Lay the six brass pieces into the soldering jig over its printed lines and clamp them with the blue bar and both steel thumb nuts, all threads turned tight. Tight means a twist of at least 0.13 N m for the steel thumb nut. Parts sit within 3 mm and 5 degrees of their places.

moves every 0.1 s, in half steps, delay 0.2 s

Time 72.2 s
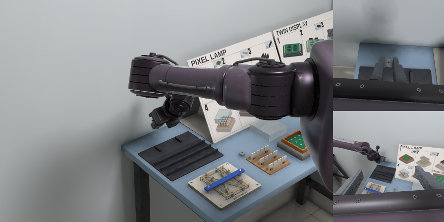C531 R606636565419537546550501587110e724649518 L497731606463576553582500558017e491637512

L598500430500506500500e503502503
L598502430499508502500
L596500431500508500500
L596500431500506500500
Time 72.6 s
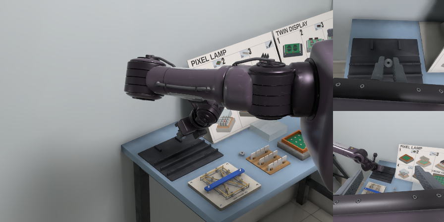C531 R606636566419537546550501587110e723649518 L522732589466576555585500552017e490637511

L595500433500506500500
L596500431499506502500
L594500432499506502500
L583500441500506500500
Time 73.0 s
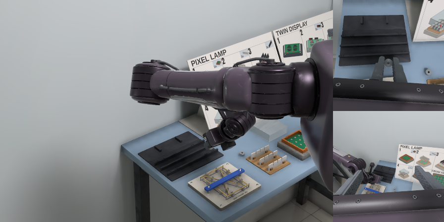C531 R606636566419537546550501587110e723649518 L543732574469576557588500548017e494644515

L567504451500504500500e550560525
L546514465500502500500e540544517
L528522479500502500500e527524509
L514528488
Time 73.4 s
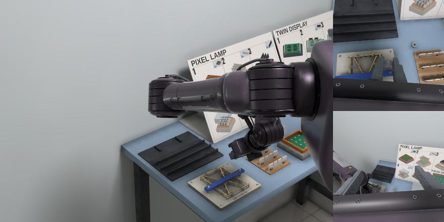C531 R607636566419537546550502587110e723649518 L556734565471576558589500545017e504656519

L505530494
L501518496
hold
hold
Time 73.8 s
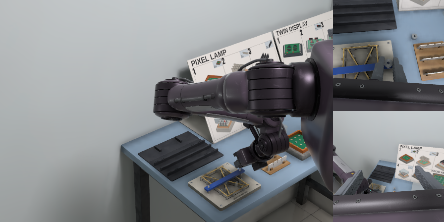C531 R606636566419537546550502587110e723649518 L557739564471576558589500545017e505656521

hold
hold
L500500500
hold
L501502498
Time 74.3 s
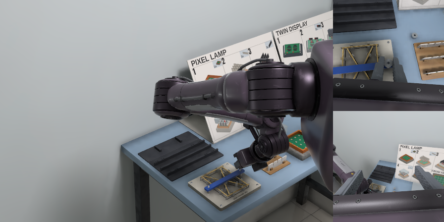C531 R606636566419537546550501587110e723649518 L558739564471576558589500545017e505656521

L501506498
L500506497
L500504497
L500502497
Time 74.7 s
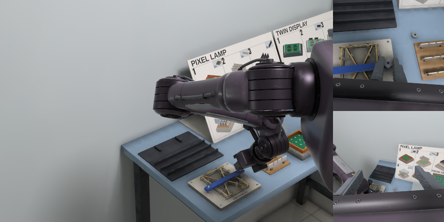C531 R606636566419537546550502587110e723649518 L558741564471576558589500545017e505655521

hold
hold
hold
L501500498500500500514
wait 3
